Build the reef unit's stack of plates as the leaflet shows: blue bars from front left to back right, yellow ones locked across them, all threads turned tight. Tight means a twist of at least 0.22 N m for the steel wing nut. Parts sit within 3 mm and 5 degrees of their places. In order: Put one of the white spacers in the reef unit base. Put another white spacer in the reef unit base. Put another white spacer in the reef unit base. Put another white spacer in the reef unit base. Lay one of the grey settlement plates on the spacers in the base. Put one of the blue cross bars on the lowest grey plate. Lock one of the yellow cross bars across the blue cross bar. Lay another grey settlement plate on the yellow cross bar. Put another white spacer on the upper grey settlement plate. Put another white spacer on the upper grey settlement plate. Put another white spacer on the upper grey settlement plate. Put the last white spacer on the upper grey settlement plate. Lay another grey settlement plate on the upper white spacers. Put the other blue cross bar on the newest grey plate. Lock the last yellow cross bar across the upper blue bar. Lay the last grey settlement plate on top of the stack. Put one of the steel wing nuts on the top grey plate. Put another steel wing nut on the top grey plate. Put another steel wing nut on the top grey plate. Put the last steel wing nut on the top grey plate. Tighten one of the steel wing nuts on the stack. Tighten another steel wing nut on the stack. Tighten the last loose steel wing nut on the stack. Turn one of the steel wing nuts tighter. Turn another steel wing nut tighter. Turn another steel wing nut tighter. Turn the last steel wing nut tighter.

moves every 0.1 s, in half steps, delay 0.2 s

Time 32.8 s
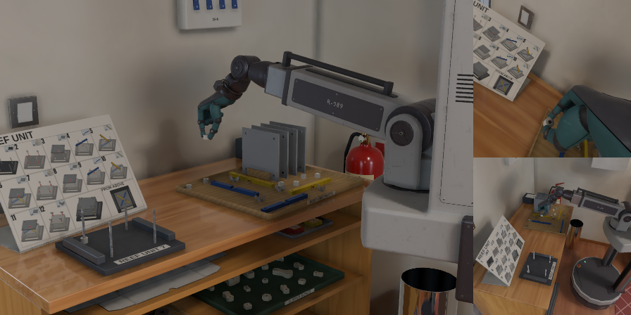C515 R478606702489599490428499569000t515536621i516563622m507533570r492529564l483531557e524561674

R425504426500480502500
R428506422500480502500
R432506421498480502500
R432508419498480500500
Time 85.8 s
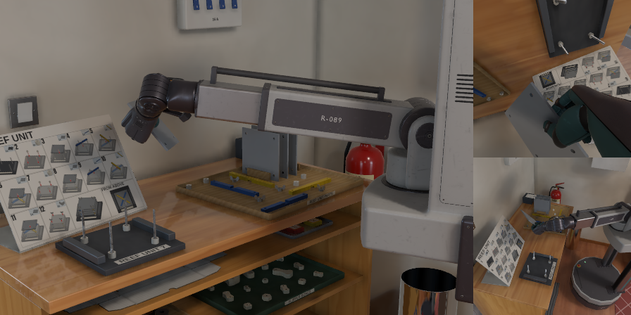C515 R444591667505508600444582496000t518543620i522559622m506555623r492528569l484529562e479564616

R492552395522454472500
R496556393522454472500
R498556396522454472500
R499558400524456474500
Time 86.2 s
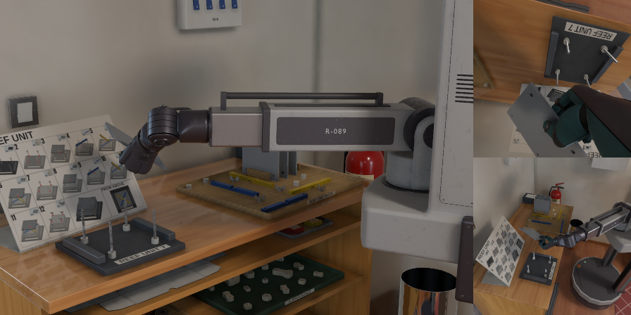C515 R440604639465494593470595495000t518543620i522559622m506554622r492528569l484529562e486577597

R499556412520462477500
R497552438513472483500l499500503
R499546466509484491500
R499528488504492496500
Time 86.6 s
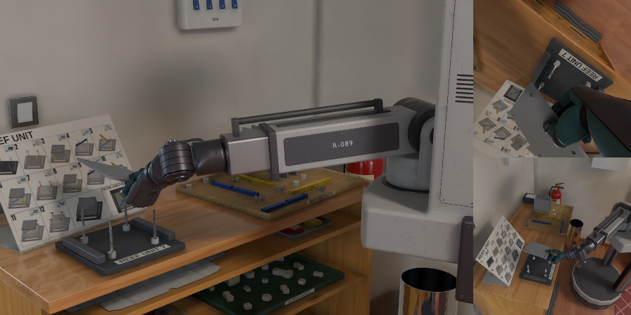C515 R438616617437489577489599505000t518543620i522559622m506554622r492528569l484529562e494589582

R498508500500498498500
hold
hold
hold
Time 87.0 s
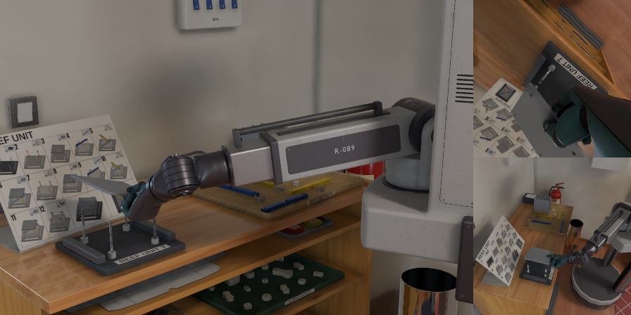C515 R438621614432489573492599507000t518543620i522559622m506554622r492528568l482529563e496595579

hold
R502498504
R502498506
hold
hold
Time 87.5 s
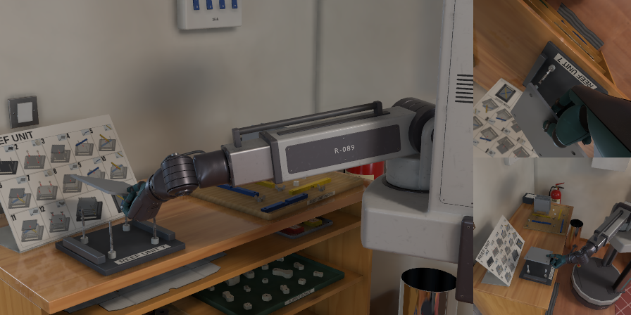C515 R438621614433490573492599507000t518543620i522559622m506554622r492528568l482529563e496594579

hold
R500504502504500494500
R500510502507500486500
R498512500507502482500
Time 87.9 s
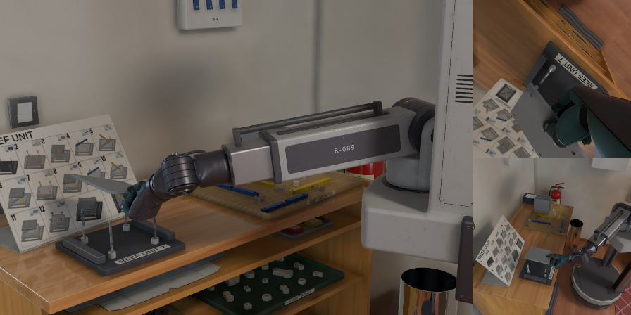C515 R438621615432490573493599507000t518543620i522559622m506554622r492528568l482529563e496594579

R498512500509502481500
R498512502509502481500
R500512502507502482500
R500512502507502482500
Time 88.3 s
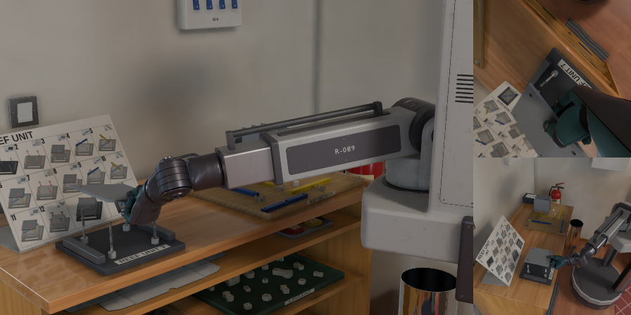C515 R438624614432494573507599514000t518542620i522559622m506554622r492528568l482529563e492595577

R498514502509502483500
R498518502507500484500
R500520502505500488500
R500514502
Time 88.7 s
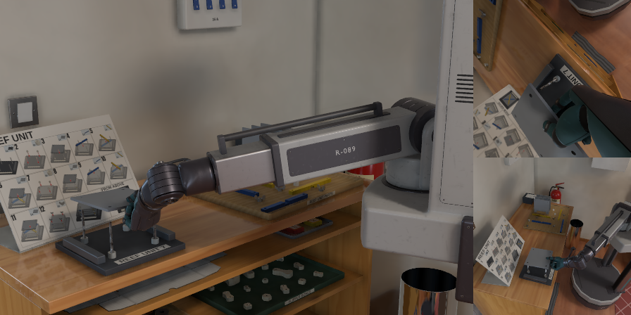C515 R438628614432499574520596520000t518542620i522559622m506554622r492528568l482529563e488597575

hold
hold
hold
R500498502502504500500
R500498502504508500500
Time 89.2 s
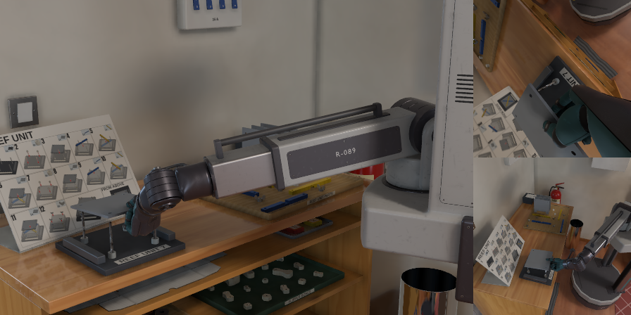C515 R438630614432501574524595521000t518542620i522559622m506554622r492528568l482529563e487599575

R498500500504506500500
hold
hold
hold
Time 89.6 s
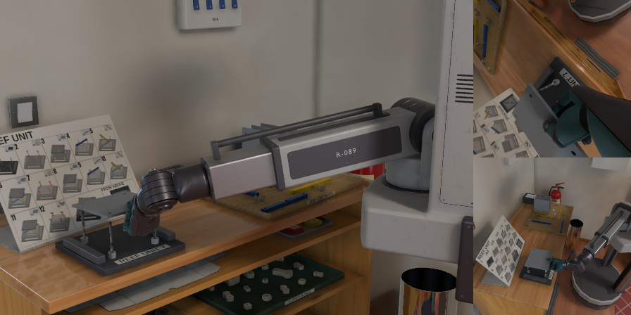C515 R438630614435499576525594522000t518542620i522559622m506554622r492528568l482529563e485600573

R500500504
R500502504
R500504504
R500506504
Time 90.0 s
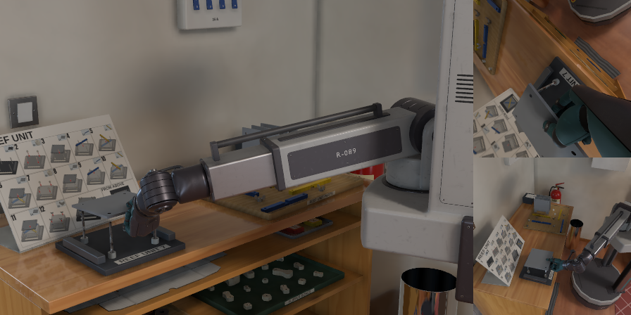C515 R438630614435499576525594522000t518542620i522559622m506554622r492528568l482529563e485600573

R500508502
R500510502
R500522502
R500534502
